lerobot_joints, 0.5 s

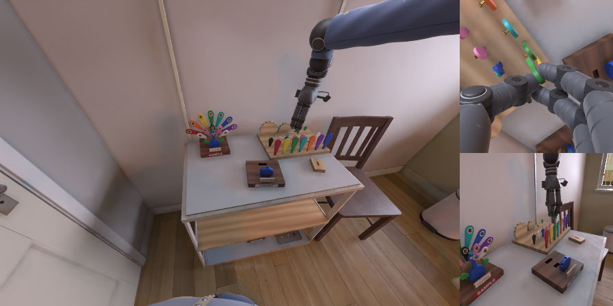R joints 125 28 -127 88 -73 41 -14, 816 -209 952, -16 10 -98, -91 37 18, 0, tips 0 -7 175, 15 10 178, -15 4 175. Torso joints 511. Base. Camera 140 8 1335, 74 12 -66, 15 -99 0
{"j1.pos": 125.1, "j2.pos": 28.3, "j3.pos": -127.3, "j4.pos": 88.3, "j5.pos": -73.0, "j6.pos": 41.3, "j7.pos": -13.6, "grip.pos": 0, "thumb_x.pos": 0.0, "thumb_y.pos": -7.5, "thumb_z.pos": 174.7, "index_x.pos": 15.2, "index_y.pos": 9.8, "index_z.pos": 177.5, "middle_x.pos": -15.2, "middle_y.pos": 4.1, "middle_z.pos": 175.3, "t1.pos": 511.0, "forward.pos": 0.0, "left.pos": 0.0, "turn_left.pos": 0.0}

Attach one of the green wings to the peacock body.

{"j1.pos": 128.4, "j2.pos": 17.6, "j3.pos": -126.8, "j4.pos": 101.5, "j5.pos": -73.7, "j6.pos": 33.8, "j7.pos": 8.6, "grip.pos": 0, "thumb_x.pos": 0.0, "thumb_y.pos": 2.5, "thumb_z.pos": 170.7, "index_x.pos": 15.2, "index_y.pos": -2.7, "index_z.pos": 172.5, "middle_x.pos": -15.2, "middle_y.pos": -1.4, "middle_z.pos": 172.7, "t1.pos": 511.8, "forward.pos": -0.1, "left.pos": -0.1, "turn_left.pos": 0.0}
